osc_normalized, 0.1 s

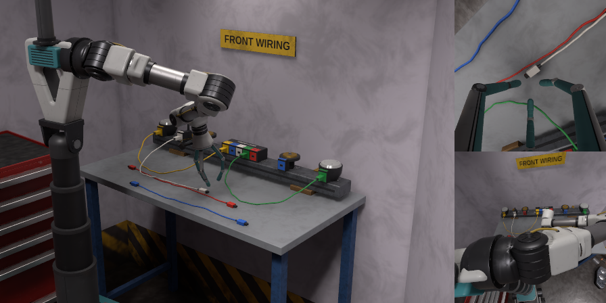R 407 -360 52, 15 -12 -98, 95 29 11, 47, tips 0 -30 199, 26 15 199, -26 15 199. Base. Camera -1344 -1517 885, 81 50 -32, 52 -85 0

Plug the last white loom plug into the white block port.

[0.000, 0.000, 0.000, 0.000, 0.000, 0.000, 0.46, 0.000, 0.000, 0.000, 0.000, 0.000, 0.000, 0.000, 0.000, 0.000, 0.000, 0.000, 0.000]
